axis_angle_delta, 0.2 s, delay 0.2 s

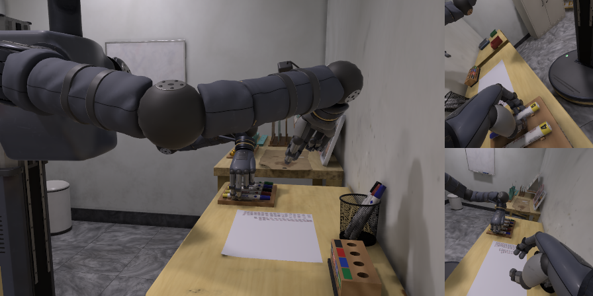R 566 -55 205, -42 21 -88, 29 95 9, 28, tips 15 25 124, 23 68 125, 6 68 125, -10 40 66, -21 39 59. L 440 233 29, 0 1 -100, 11 99 1, 10, tips 15 -31 124, 24 -57 125, 6 -57 125, -10 -40 62, -21 -40 56. Base. Camera 473 -866 354, -7 98 -16, 100 7 0

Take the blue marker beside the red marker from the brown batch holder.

right position: 0.1 -0.4 -0.2; rotation: -0.04 -0.01 1.00 0.5; gripper: 2.8; thumb: 0.0 0.0 0.0; index: 0.0 0.0 0.0; middle: 0.0 0.0 0.0; little: 0.1 0.0 -0.1
left position: 0.1 -0.5 2.2; rotation: -0.35 -0.92 -0.18 1.5; gripper: 0.0; thumb: 0.2 -2.0 -0.7; index: -0.2 1.1 -0.4; middle: 0.0 1.0 -0.5; ring: 0.0 0.0 -0.4; little: 0.0 -0.1 -0.3
base: 0.0 0.0 0.0
